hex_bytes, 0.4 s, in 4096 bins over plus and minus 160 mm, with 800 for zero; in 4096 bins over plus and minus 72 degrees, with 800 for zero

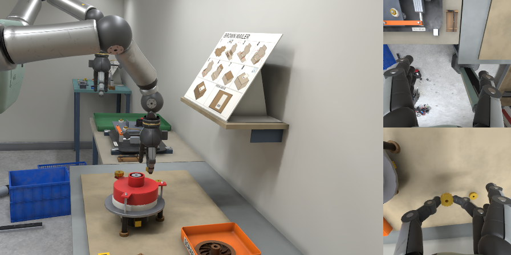R -112 455 1249, 2 100 0, -23 0 97, 20, tips 0 -21 144, 23 81 144, 0 17 146, -23 84 142. L -376 260 1629, 0 100 0, 24 0 -97, 126, tips 0 76 145, 23 -74 147, 0 -74 147, -23 -74 147. Base. Camera 572, 2 23 97, 100 -8 0

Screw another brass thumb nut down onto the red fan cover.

7DA34C59E7FF80C528F438008008008008008008008008008007E780A800800800800800800000800800800800800800800800800800800800800800800
